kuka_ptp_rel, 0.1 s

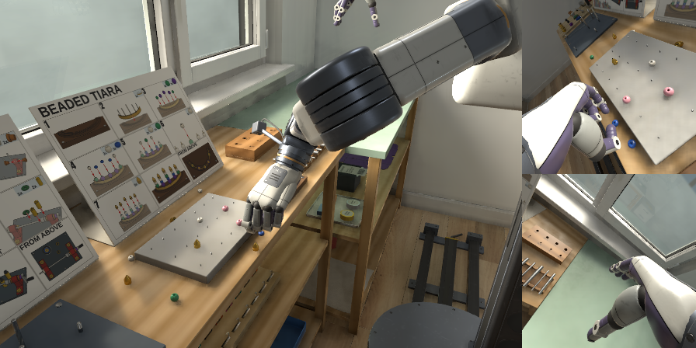R joints 117 78 -92 134 -99 84 -123, 431 -281 356, 0 0 -100, 100 0 0, 96, tips 15 -12 123, 21 106 124, 4 106 125, -13 107 122, -28 104 102. L joints 65 61 -102 118 37 -95 150, 424 358 18, 9 -2 -100, -17 -98 0, 10, tips 18 -29 106, 18 -65 108, 7 -44 74, -10 -41 66, -21 -39 60. Torso joints 706. Base. Camera 113 969 475, 41 -80 -44, -89 -45 -1

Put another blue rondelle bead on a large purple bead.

R: PTP_REL {A1 0.03, A2 0.04, A3 0.02, A4 0.06, A5 0.03, A6 0.03, A7 0.01}
L: PTP_REL {A1 -0.71, A2 -0.38, A3 -0.18, A4 -0.67, A5 -0.58, A6 0.54, A7 0.37}
L: GRIP(10.6)
